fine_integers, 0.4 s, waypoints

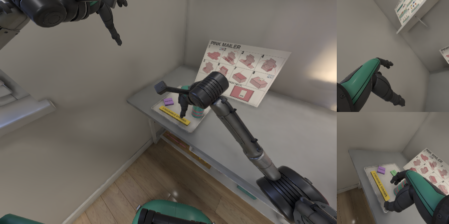R 480 26 942, 10 15 -98, 99 11 12, 58, tips 15 10 124, 23 81 125, 6 85 125, -10 40 66, -21 39 60. L 560 239 1206, 71 1 -71, -71 -1 -71, 96, tips 15 12 123, 24 -106 124, 6 -106 125, -10 -40 66, -22 -39 60. Base. Head 10 38. Camera 153 15 1264, 67 14 -73, 17 -98 -3
48043,2562,94185,-20613,-23150,-2825,5842,1504,964,12443,2337,8145,12527,615,8466,12539,-1013,4012,6649,-2111,3866,5994,55974,23889,120616,-17692,17453,-7165,9600,1515,1220,12266,2400,-10608,12419,598,-10583,12549,-968,-4010,6632,-2152,-3860,5952,0,0,0,1758,6622

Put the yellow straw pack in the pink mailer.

54593,5741,89185,-24911,-17363,-2883,4755,1502,1586,12431,2338,7779,12510,614,7835,12542,-1036,4039,6620,-2080,3864,5994,55907,23920,120516,-17694,17460,-7168,9600,1518,1232,12262,2329,-10520,12450,604,-10604,12546,-972,-4015,6614,-2136,-3860,5946,2,28,1,1766,6625
